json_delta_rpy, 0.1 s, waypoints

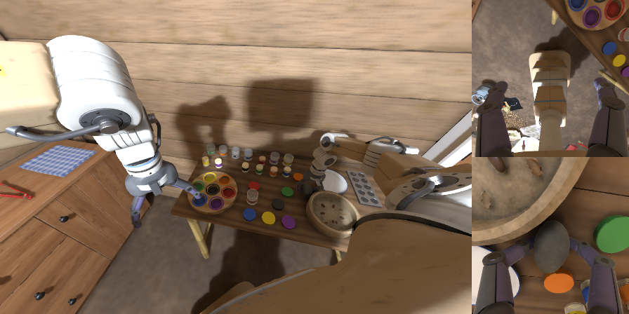R 301 -602 15, 0 0 -100, 62 78 0, 40, tips 0 -28 145, 0 29 145. L 348 -16 321, 0 0 -100, 0 -100 0, 126, tips 0 75 146, 0 -74 147. Base. Head -32 42. Camera 87 -48 676, 63 -39 -67, -53 -85 0

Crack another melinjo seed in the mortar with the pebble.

{"right": {"position": {"x": 0.1, "y": 0.1, "z": 0.2}, "rotation": {"roll": -0.1, "pitch": 0.1, "yaw": 0.0}, "grip": 0.48, "thumb": {"thumb_x": 0.0, "thumb_y": -12.6, "thumb_z": 0.8}, "index": {"index_x": 0.0, "index_y": 10.0, "index_z": 0.9}}, "left": {"position": {"x": 0.4, "y": -0.5, "z": -0.2}}, "base": {"forward": 0.0, "left": 0.1, "turn_left": 0.0}, "head": {"pan": 0.4, "tilt": 0.1}}
